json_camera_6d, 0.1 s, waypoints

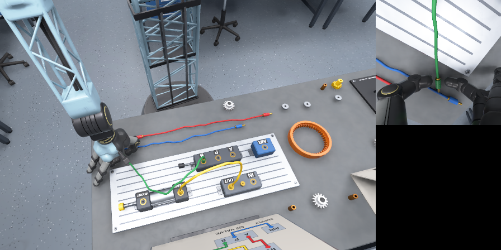R -247 124 822, 4 50 87, -78 56 -29, 24, tips 0 -24 158, 30 125 157, 0 23 160, -30 123 159. Base. Camera 781, -2 -51 -86
{"arm": {"position": [-0.247, 0.124, 0.822], "rotation": [0.631, 0.661, -0.407, -0.775, 0.562, -0.289], "gripper": 0.024, "thumb": [0.000, -0.024, 0.158], "index": [0.030, 0.125, 0.157], "middle": [0.000, 0.023, 0.160], "ring": [-0.030, 0.123, 0.159]}, "base": [0.000, 0.000, 0.000]}

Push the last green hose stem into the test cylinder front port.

{"arm": {"position": [-0.251, 0.124, 0.831], "rotation": [0.637, 0.655, -0.406, -0.770, 0.567, -0.293], "gripper": 0.024, "thumb": [0.000, -0.026, 0.158], "index": [0.030, 0.124, 0.157], "middle": [0.000, 0.024, 0.160], "ring": [-0.030, 0.125, 0.156]}, "base": [0.000, 0.000, 0.000]}
